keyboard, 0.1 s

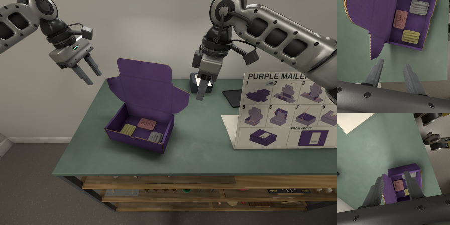R 101 262 345, -9 100 0, -28 -3 -96, 43. L -270 267 436, 25 97 7, -29 14 -94, 43. Base. Head 0 46. Camera 512, 0 72 70, 100 0 0

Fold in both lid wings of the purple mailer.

R> a10 r2 w5 i1 e1 l2
